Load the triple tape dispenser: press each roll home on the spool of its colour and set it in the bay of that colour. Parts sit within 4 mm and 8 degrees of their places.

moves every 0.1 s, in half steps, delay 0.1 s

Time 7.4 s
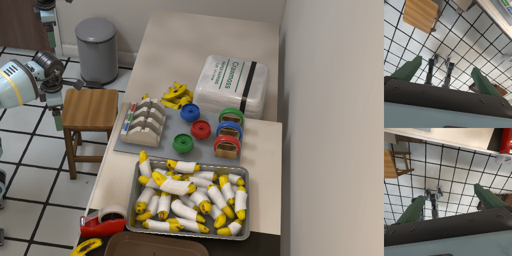C546 R405813556499600500527501404110e348767505 L386797645501600500527500404110e339769699

hold
B502499499
B508497496
B516494491
B525490487
B532487483
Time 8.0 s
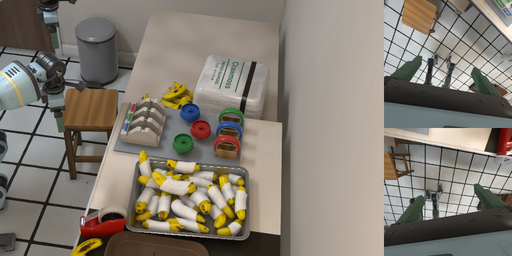C546 R409813553499600500525500403110e351767503 L391797643501600500525500403110e343769698

B539484479
B545481475
B551478472
B556476470
B559475468
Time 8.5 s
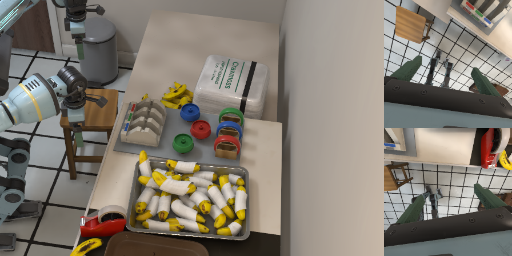C546 R429813537499600500516500401110e365767493 L419797628501600500517500401110e374769688

B562474466
B563473465
B565472465
B564472465
B563473465
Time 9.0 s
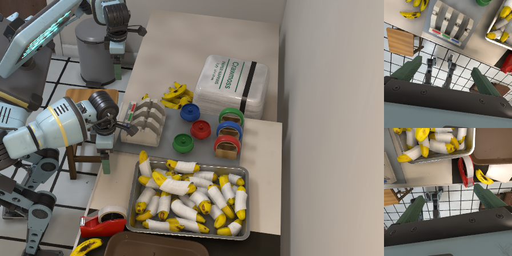C546 R454813511499600501503501400110e385767476 L456797602500600500504500400110e419769668

B562474466
B559475468
B554477471
B549480473
B543482476
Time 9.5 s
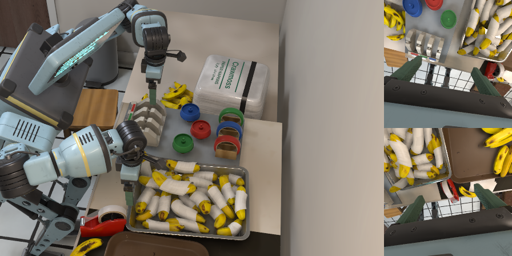C546 R475813484499600501491501400110e402767457 L488797574500600500492500400110e459769644

B536485480
B529488484
B522491488
B514494492
B506498497
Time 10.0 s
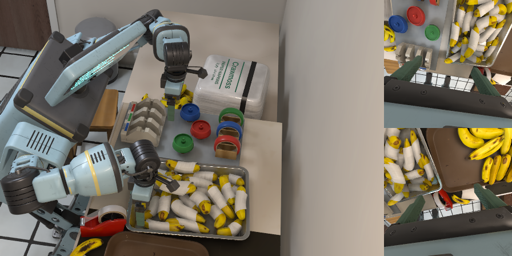C546 R484813469499600501485501401110e411767446 L503797558500600500485500401110e481769627

hold
hold
hold
hold
hold
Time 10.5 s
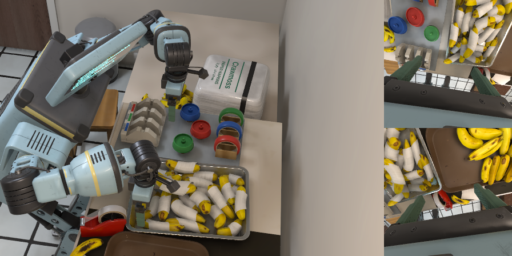C546 R484813468499600501485500401110e411767445 L503797557500600500485500401110e482769626

L500500500
L503502498497500499500
L509504492496500498500
L514508488493502497500
L518510483489502495500
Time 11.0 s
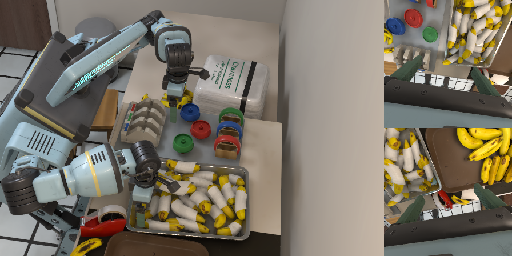C546 R484813468499600501485500401110e411767445 L504797556501600498485498401110e483769626

L522512483488502493500
L526512478487502492500
L533514473483502489500
L538514470481502489500
L541514468478504488500
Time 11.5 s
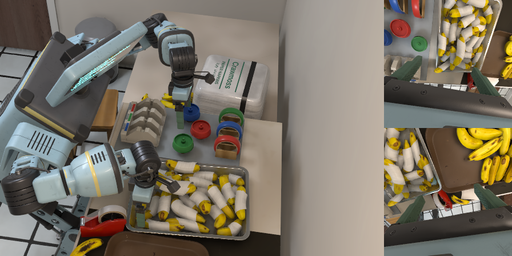C546 R484813468499600501485501401110e411767445 L512801550509598485482487403110e485772627

L544514466477504487500
L548514464475504483500
L551510461475504481500
L556508461474506479500
L557506460470506477500
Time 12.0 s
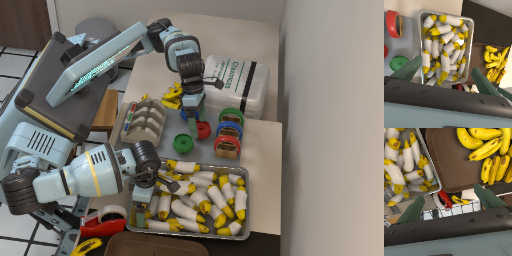C546 R484813468499600501485500401110e411767445 L525804541522590463475469408110e489779629

L560502460469508475500e519542511
L559498463468508473500e521548510
L559494463468508471500
L559490466468508466500
L554484469467510464500
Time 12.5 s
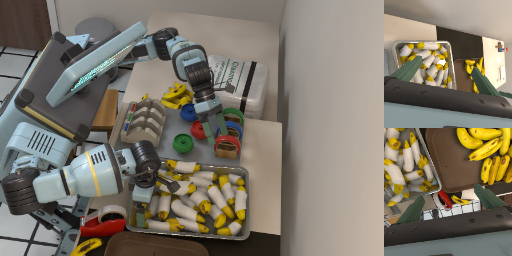C546 R484813468499600501485500401110e411767445 L541804530538569438458453422110e493790632

L550482474467510464500
L546478479467510462500
L539476483468512459500e512556514
L532472491469512456500
L524472496469510453500
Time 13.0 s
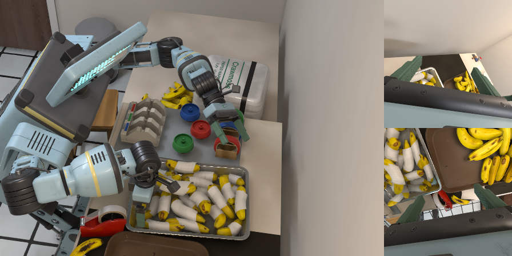C546 R484813468499600501485501401110e411767445 L553798524549531418434452442110e497802636

L514470503468512452500
L503474508471512449500
L494474509479512439500
L484468498493510421500
L474462486505506403500
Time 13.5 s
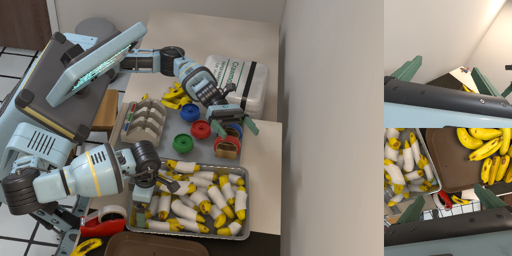C546 R484813468499600501485501401110e411767445 L555791525543487411410483460110e498817641

L459464474514506395500
L448476469517506392500e501478480
L440492468521510390500e500482478
L434514469523514394500e500482478
L433532475525518397500e499476481
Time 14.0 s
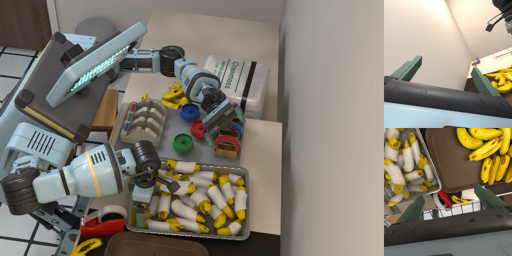C546 R484813468499600501485500401110e411767445 L542785518512473405437572471110e498813637

L435550478528522397500e498476479
L442570485532524400500
L452584496532528404500
L463594510535532412500
L477602523539534417500e496476483
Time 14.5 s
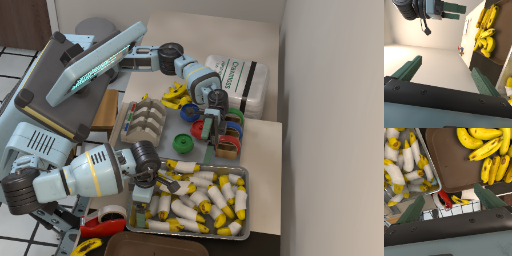C546 R484813468499600501485500401110e411767445 L526802514477507403520598502110e497807632

L488604537541536420500e497484485
L502604549542538426500
L516596561547538433500
L526586572547538440500e495476482
L532576582548538446500e496482483
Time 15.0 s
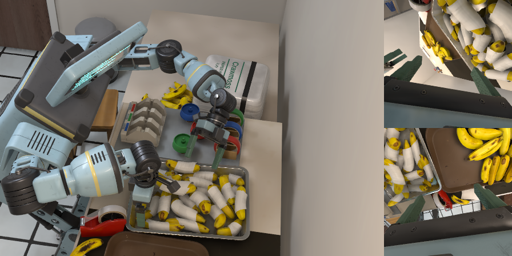C546 R484813468499600501485500401110e411767445 L527829527470562427581557515110e496801628

L540564589551534454500e496486483
L545546593550532460500
L544536596549530465500
L544522596549526470500e495484489
L543508594548522475500e496486486
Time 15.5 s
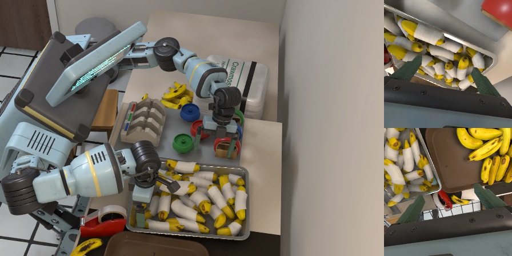C546 R484813468499600501485500401110e411767445 L538843552486595472599516503110e495796625

L540498589547520481500e493488486
L535488585544518483500e495484489
L529484577542514487500e495490489
L526478572538510489500
L523476564535508491500
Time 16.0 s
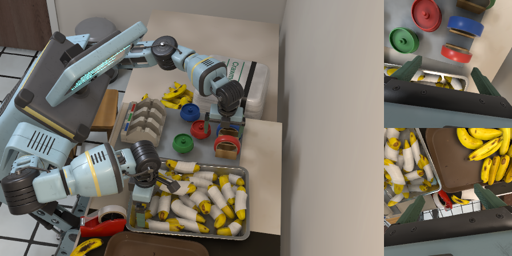C546 R484813468499600501485500401110e411767445 L547841575500599514599501489110e493793622

L519472557530506495500
L513476549526504495500e499496496
L510476541524504496500
L508480533519502497500
L507482524515500497500
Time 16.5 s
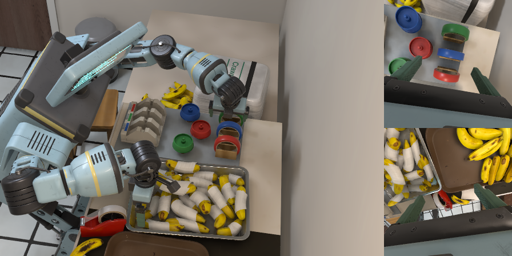C546 R484813468499600501485500401110e411767445 L551835589506592538599500485110e492790620

L505486518511500498500
L502492511507502500500
hold
L499500503
hold
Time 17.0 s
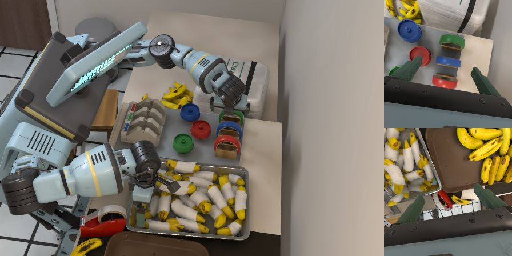C546 R484813468499600501485500401110e411767445 L552832592507589545599500484110e492789619

L500500500
L499500498500500500496
L503512501
L511528505500498500500
L514550510
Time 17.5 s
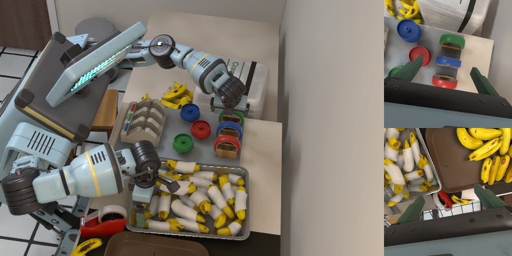C546 R484813468499600501485501401110e411767445 L553834593507589545599500484106e492789620

L514570507
L512584507
L508586504
L505580504
L503572501
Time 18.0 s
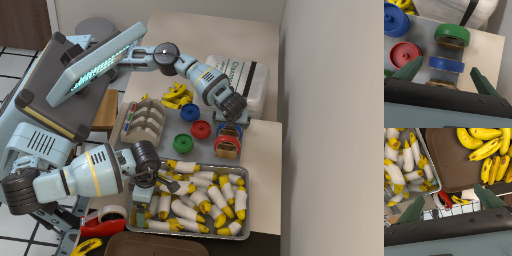C546 R484813468499600501485501401110e411767445 L556854595507589545599500485106e495799621

L500554500
L499536498499500498500
L500516500
L500506500
hold
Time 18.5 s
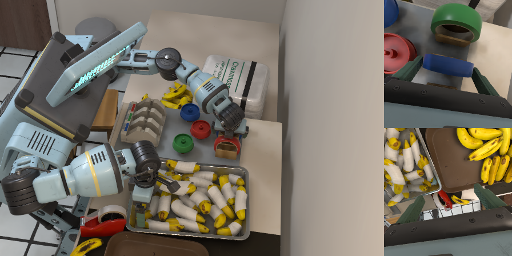C546 R484813468499600501485501401110e411767445 L556864595507589545599499485106e496805622

L500500500500500500460
L500500500500500500460
L500500500500500500460
L500500500500500500490
L500500500500500500490
L500500500500500500490
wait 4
L500480500
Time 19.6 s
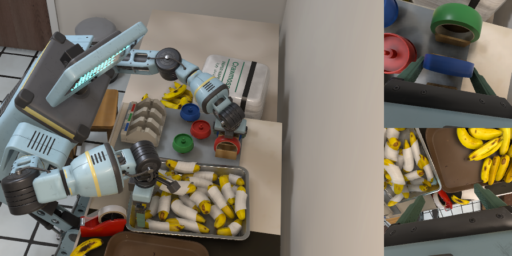C546 R484813468499600501485501401110e411767445 L556864595507589545599499485096e496805622

L498456501498500501500
L495430503491498501500
L490420507479498502500
L480434513463496503500
L470460520453496505500
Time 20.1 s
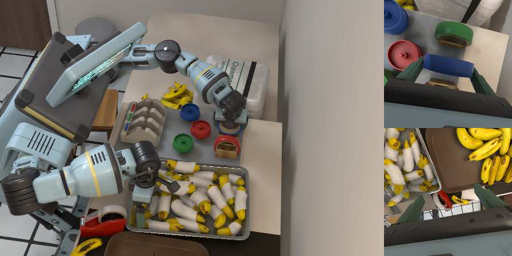C546 R484813468499600501485501401110e411767445 L555851595507592538599499486096e495798627

L463476527447496504500
L455484530446494505500
L448490534446494505500
L445498536446496505500
L443504540444496506500
